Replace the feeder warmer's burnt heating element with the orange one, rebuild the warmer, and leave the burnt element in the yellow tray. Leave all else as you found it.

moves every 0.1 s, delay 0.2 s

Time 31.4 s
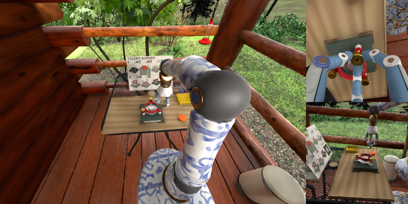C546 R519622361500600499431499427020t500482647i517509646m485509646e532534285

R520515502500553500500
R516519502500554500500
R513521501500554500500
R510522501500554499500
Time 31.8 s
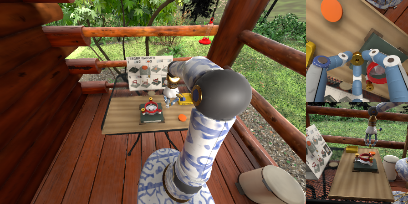C546 R529628363499600499400499509020t500482647i517509646m485509646e533535288

R508523501500554500500
R505524501500554500500
R504524500500554500500
R503524500500554500500
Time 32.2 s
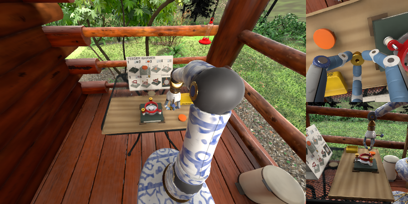C546 R533638363500600499437500578020t500482647i517509646m485509646e533536292

R502524500500552500500
R501522500500545500500
R501520500500536500500i487493493m509494495
R500514500501520500500
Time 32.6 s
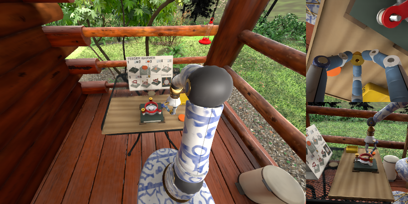C546 R534647363500600499501501600020t500482647i517509646m485509646e532538297

R500509500501507500500
hold
hold
R500500500500500500500
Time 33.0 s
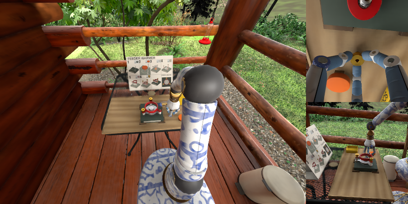C546 R534653363500600499535501594020t500482647i516509646m485509646e531539300

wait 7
Ri489492494
Rt500505498i494496497m505497498
Rt500499500i500500501m500500501
Ri501501500m499500500
R500500500t500498500i501501500m498501500
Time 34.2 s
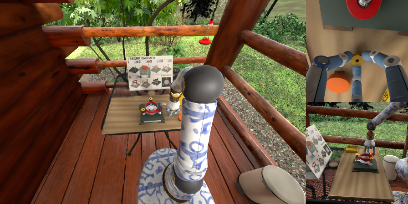C546 R534653363500600499535501594021t500482647i517509646m485509646e531539300

Rt500498500i502501499m498501499
Rt500497500i503501500m497502500
Rt500495500i504502500m496502500
Ri503502501
Ri501501500
